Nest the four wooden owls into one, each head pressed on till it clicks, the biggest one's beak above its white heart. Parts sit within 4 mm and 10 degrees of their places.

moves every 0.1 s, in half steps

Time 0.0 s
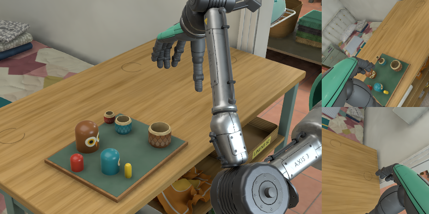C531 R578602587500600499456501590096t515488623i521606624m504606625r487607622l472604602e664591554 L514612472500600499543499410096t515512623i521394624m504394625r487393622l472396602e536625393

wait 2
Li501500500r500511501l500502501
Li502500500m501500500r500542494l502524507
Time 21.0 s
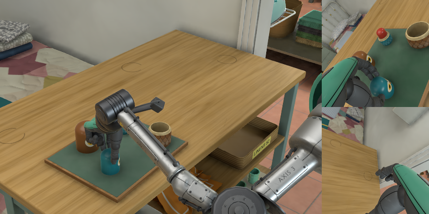C531 R578602587500600499456501590096t515488623i521606624m504606625r487607622l472604602e664591554 L473674485500600500536500407041t515479624i524423625m506423625r490460565l479461559e537649405

L502516499t500501500m500501500l500500501
Lt501482497i499509499m500507499r500500499l500500498
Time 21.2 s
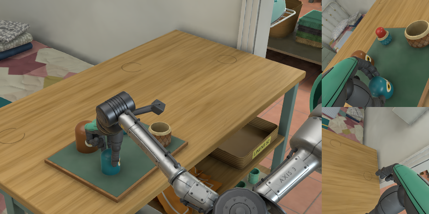C531 R578602587500600499456501590096t515488623i521606624m504606625r487607622l472604602e664591554 L473675485499600500536500407042t515480624i524424625m506423625r490460566l479461560e537650405

Lt503467490i498516497m500515496r500500497
Lt504460485i498519495m500518494l501500497
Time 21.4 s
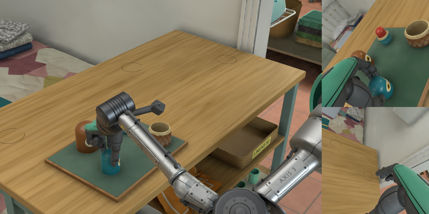C531 R578602587500600499456501590096t515488623i521606624m504606625r487607622l472604602e664591554 L473675485500600500536500407039t515478624i524424625m506424625r490460564l479461558e537650405

Lt504462485i498519495r500500497
L498496504t505461485i498521495m499520494r500500497l501499497
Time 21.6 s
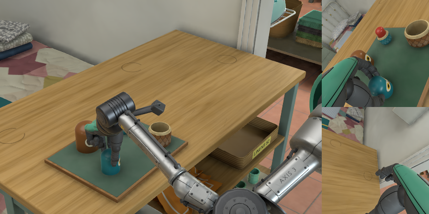C531 R578602587500600499456501590096t515488623i521606624m504606625r487607622l472604602e664591554 L473675485500600500536500407038t515477624i524425625m506424624r490460562l479461556e537650405

L499478511r500500497
L501460533502502499500r500500497l500499498
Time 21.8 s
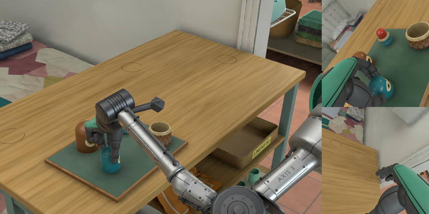C531 R578602587501600499456501590096t515488623i521606624m504606625r487607622l472604602e664591554 L473673486500600500536500407038t516478624i524425625m505425625r490460560l479460555e536649406

L508446559r500500497l500500498e463454518
L511446582
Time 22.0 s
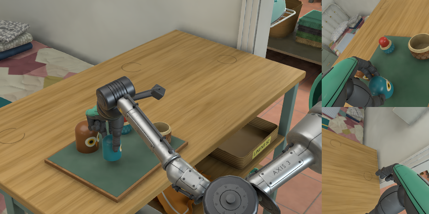C531 R578602587501600499456501590096t515488623i521606624m504606625r487607622l472604602e664591554 L474668493500600500535500406038t516478624i524425625m505425625r490460559l479460553e533645407

L511452595t503461484m501519494r500499498l500499498
L510458596
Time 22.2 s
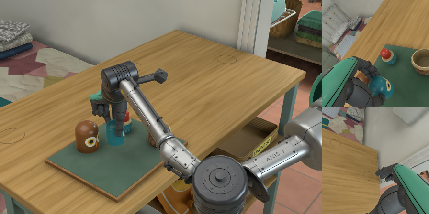C531 R578602587500600499456501590096t515488623i521606624m504606625r487607622l472604602e664591554 L475663503500600499535499406038t516478624i524425625m506425625r490459558l479460552e528637411

L511464588
L509468579r499499499l500499499
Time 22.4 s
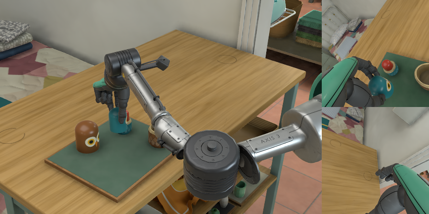C531 R578602587501600499456501590096t515488623i521606624m504606625r487607622l472604602e664591554 L476660511500600499535499406038t516477624i524425625m506424625r490459557l479459552e524627414

L507470580e480326548
L507472586503500500500e489346574
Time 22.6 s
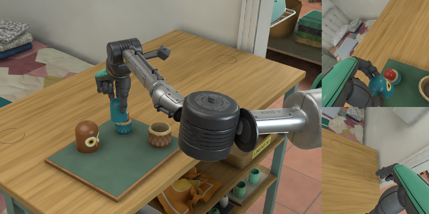C531 R578602587501600500456501590096t515488623i521606624m504606625r487607622l472604602e664591554 L476657518500600499536499407038t516477624i524425625m506424625r490458557l478458551e521609418

L513494581r500499499
L509512555
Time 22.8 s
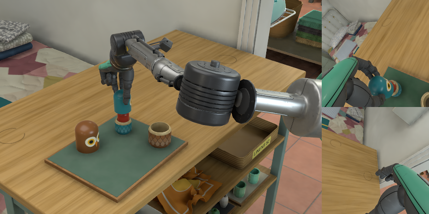C531 R578602587500600499456501590096t515488623i521606624m504606625r487607622l472604602e664590554 L478657526500600499535499406038t516477624i524425625m506424625r490458556l478458551e521598427

L503516526
L501508507
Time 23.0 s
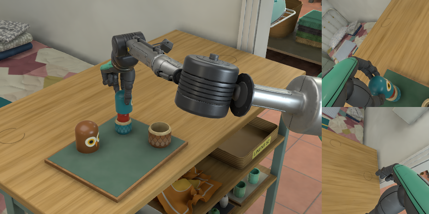C531 R578602588501600499456501590096t515488623i521606624m504606625r487607622l472604602e664591554 L478658528500600500535500406038t516477624i524425625m506424625r490458556l478458551e521597430

hold
hold
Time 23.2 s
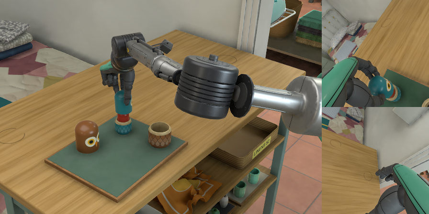C531 R578602587501600499456501590096t515488623i521606624m504606625r487607622l472604602e664591554 L478659528500600500535500406038t516477624i524425625m506424625r490458556l478458551e521597430

hold
L500512500498500501500
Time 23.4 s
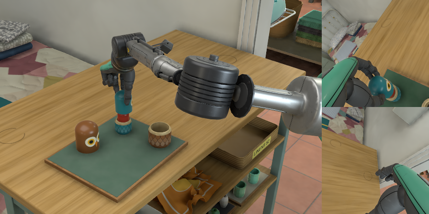C531 R578602587500600499456501590096t515488623i521606624m504606625r487607622l472604602e664591554 L478659528500600500535500406038t516477624i524425625m506424625r490458556l478458551e521597430

L499526498495500504500
L499534498
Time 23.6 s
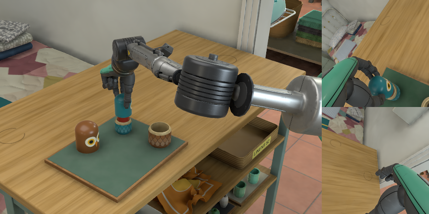C531 R578602587500600499456501590096t515488623i521606624m504606625r487607622l472604602e664591554 L478662528499600498535499406038t516477624i524425625m506424625r490458556l478458551e521597430

L499532498
L499528498
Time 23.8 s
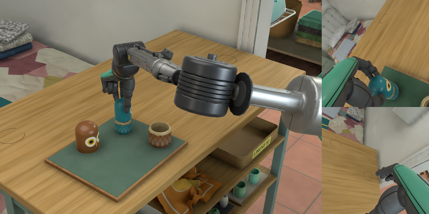C531 R578602587500600499456501590096t515488623i521606624m504606625r487607622l472604602e664591554 L478665528499600498535499406038t516477624i524425625m506424625r490458556l478458551e520597431

L500524500
L502524499
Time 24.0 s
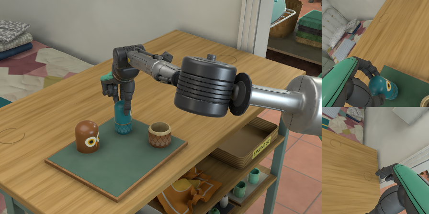C531 R578602587500600499456501590096t515488623i521606624m504606625r487607622l472604602e664591554 L478667528498600498535499406038t516477624i524425625m506424625r490458556l478458551e520598431

L502528499
L499532498
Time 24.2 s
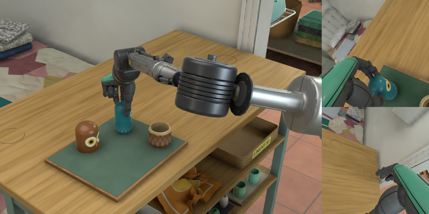C531 R578602587500600500456501590096t515488623i521606624m504606625r487607622l472604602e664591554 L478667528498600499535500406038t516478624i524425625m506425625r490458556l478458551e520598432

L499536498
hold
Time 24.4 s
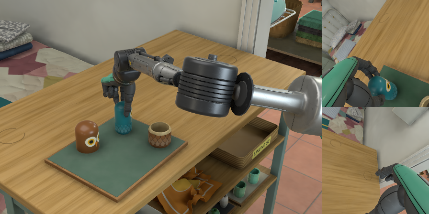C531 R579602587500600500456500590096t515488623i521606624m504606625r487607622l472604602e664591554 L478668528497600500535501406038t515478624i524426625m506425624r490458556l478458551e520598432

hold
L497518497
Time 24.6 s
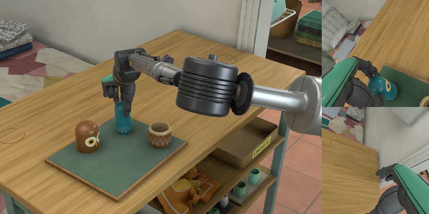C531 R579602587500600500456500590096t515488623i521606624m504606625r487607622l472604602e664591554 L478668528498600500535501406038t515478624i524426625m506425624r490458556l478458551e520598432

L499502496
L497490497
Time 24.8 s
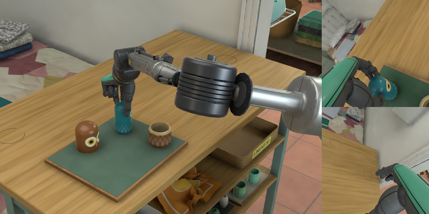C531 R578602587500600499456501590096t515488623i521606624m504606625r487607622l472604602e664591554 L478667528498600499535499406038t515478624i524425625m506425625r490458556l478458551e520598432

L499482498499500498500
L502482499
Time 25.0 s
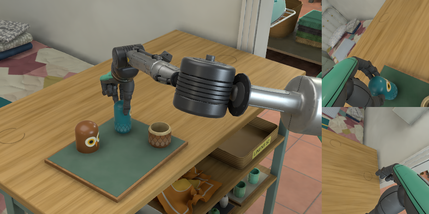C531 R578602588501600499456501590096t515488623i521606624m504606625r487607622l472604602e664591554 L477666528499600498535499406038t515478624i524425625m506425625r490458556l478458551e520598431

hold
hold
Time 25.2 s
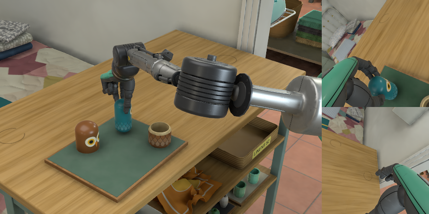C531 R578602587500600499456501590096t515488623i521606624m504606625r487607622l472604602e664591554 L478665527499600498535499406038t515478624i524425625m506425625r490458556l478458551e520598431

hold
hold
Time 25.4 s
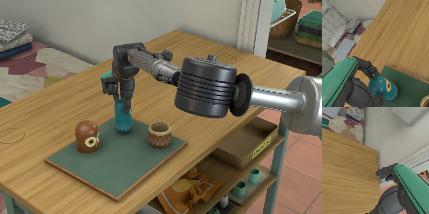C531 R578602587500600499456501590096t515488623i521606624m504606625r487607622l472604602e664591554 L478665527499600498535499406038t515478624i524425625m506425625r490458556l478458551e520598431

L500482500
L506462498
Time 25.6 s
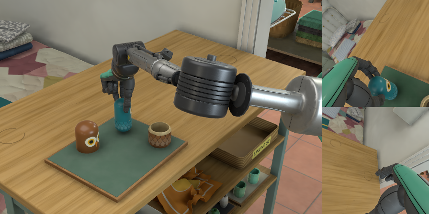C531 R578602587501600499456501590096t515488623i521606624m504606625r487607622l472604602e664591554 L478663527499600498535499406038t515478624i524425625m506425625r490458556l478458551e520597431

L524442491
L542440478
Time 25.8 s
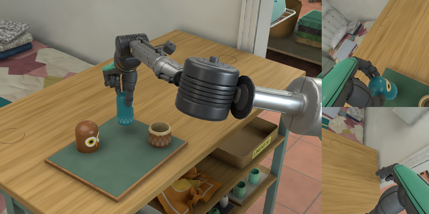C531 R578602587501600499456501590096t515488623i521606624m504606625r487607622l472604602e664591554 L480657526499600498535499406038t515478624i524425625m506425625r490458556l478458551e521597428

L557450468500500497500e508530441
L567470462e506574438
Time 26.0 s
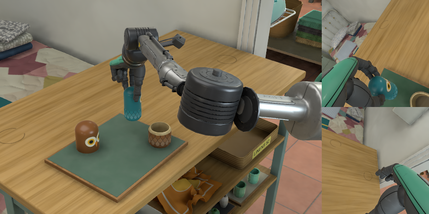C531 R578602587500600499456501590096t515488623i521606624m504606625r487607622l472604602e664591554 L486653523499600499536499407038t515478624i524425625m506425625r490458556l478458551e522600422

L571486464e503642451
L570492468e506674479
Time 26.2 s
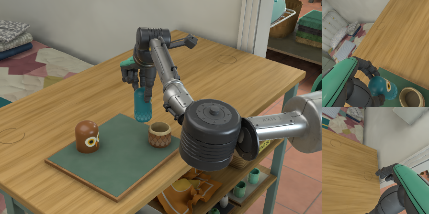C531 R578602587500600499456501590096t515488623i521606624m504606625r487607622l472604602e664591554 L493651519500600499535499406038t515478624i524425625m506425625r490458556l478458551e522613417

L561494470500500497500e516648494
L547506469499498498500e520596493
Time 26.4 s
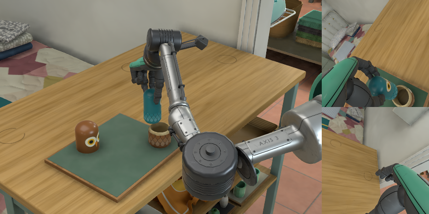C531 R578602587501600499456501590096t515488623i521606624m504606625r487607622l472604602e664591554 L499651517500600500535500406038t515478624i524425625m506425625r490458556l478458551e523629416

L533514477
L518512487
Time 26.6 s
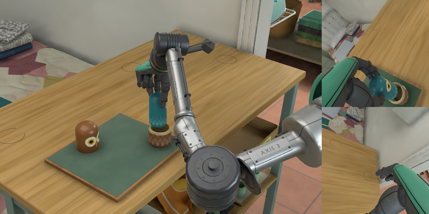C531 R578602587500600499456501590096t515488623i521606624m504606625r487607622l472604602e664591554 L502653515500600499536500407038t515478624i524425625m506425625r490458556l478458551e525635415

hold
hold
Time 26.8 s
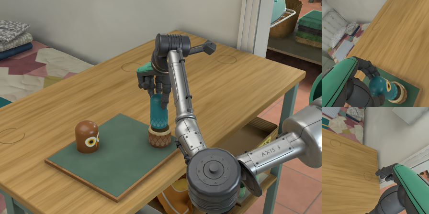C531 R578602587500600499456501590096t515488623i521606624m504606625r487607622l472604602e664591554 L502653514500600499536499407038t515478624i524425625m506425625r490458556l478458551e526637415

hold
hold
